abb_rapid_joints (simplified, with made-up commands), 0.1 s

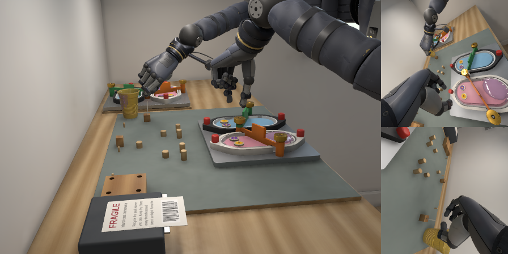R joints 88 42 -102 82 67 -29 -23, 714 -203 93, 55 -26 -79, 42 91 0, 6, tips 18 32 106, 18 61 107, 6 43 74, -10 40 66, -21 39 60. L joints 62 42 -52 109 79 -76 -5, 511 105 150, 0 0 -100, -46 89 0, 17, tips 15 -24 124, 15 -69 125, 6 -43 74, -10 -40 66, -21 -39 60. Torso joints 636. Base. Camera 683 869 360, -8 -94 -33, -99 10 -3
T_ROB_R: MoveAbsJ [88.4,42.0,-101.5,82.1,67.4,-29.5,-22.8], v10, fine, tool0;
T_ROB_R: g_MoveTo 5.5;
T_ROB_R: Set_thumb [17.7,31.9,106.0];
T_ROB_R: Set_index [18.2,61.3,107.4];
T_ROB_R: Set_middle [6.1,43.5,74.4];
T_ROB_R: Set_ring [-9.9,40.5,66.4];
T_ROB_R: Set_little [-21.5,39.1,60.0];
T_ROB_L: MoveAbsJ [61.9,42.1,-51.7,108.9,78.5,-76.3,-5.4], v10, fine, tool0;
T_ROB_L: g_MoveTo 17.1;
T_ROB_L: Set_thumb [15.2,-24.1,124.1];
T_ROB_L: Set_index [15.0,-69.0,125.3];
T_ROB_L: Set_middle [6.3,-43.4,74.3];
T_ROB_L: Set_ring [-9.8,-40.3,66.0];
T_ROB_L: Set_little [-21.2,-39.2,59.5];
Set_torso [635.9];
Set_base [0.0,0.0,0.0];

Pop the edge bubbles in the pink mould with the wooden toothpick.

T_ROB_R: MoveAbsJ [88.3,42.0,-101.5,82.0,67.5,-29.4,-22.9], v10, fine, tool0;
T_ROB_R: g_MoveTo 5.2;
T_ROB_R: Set_thumb [17.6,31.8,105.9];
T_ROB_R: Set_index [18.2,60.6,107.6];
T_ROB_R: Set_middle [6.0,43.8,74.0];
T_ROB_R: Set_ring [-10.0,40.7,65.5];
T_ROB_R: Set_little [-21.2,39.2,59.6];
T_ROB_L: MoveAbsJ [61.9,42.0,-51.7,108.8,78.5,-76.3,-5.4], v10, fine, tool0;
T_ROB_L: g_MoveTo 17.0;
T_ROB_L: Set_thumb [15.1,-23.9,124.1];
T_ROB_L: Set_index [15.4,-68.6,125.4];
T_ROB_L: Set_middle [6.0,-43.4,74.5];
T_ROB_L: Set_ring [-9.7,-40.3,65.6];
T_ROB_L: Set_little [-20.6,-39.3,59.5];
